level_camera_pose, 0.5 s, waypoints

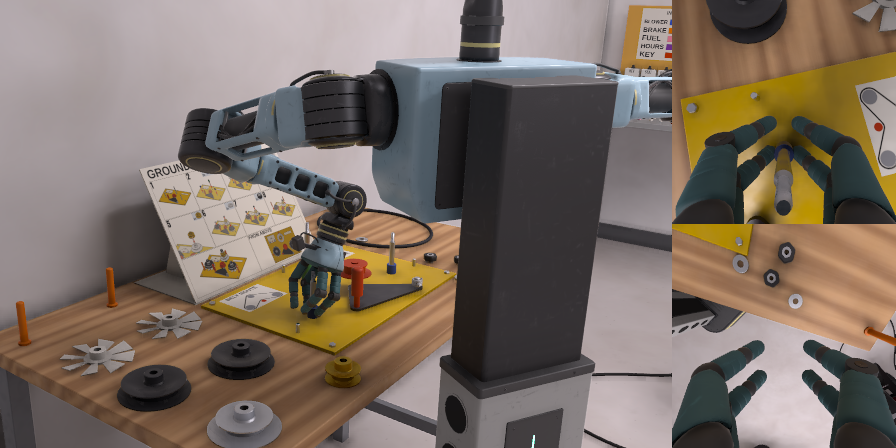R 449 442 1567, 0 100 0, 29 0 96, 39, tips 19 -28 131, 19 28 131, -19 28 131, -19 -28 131. L -45 572 1277, -31 91 -28, -66 0 75, 14, tips 19 15 131, 19 -15 131, -19 -16 131, -19 16 131. Base. Camera 608, 1 30 95, 100 -2 0
R612611642500600500529500596039t500500500i500500500m500500500r500500500 L489643569469591472434500575014t500500500i500500500m500500500r500500500 B500500500

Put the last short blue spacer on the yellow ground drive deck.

Rr500499500 L489643569469591472434500575030t500508500i500492500m500502497r500498497
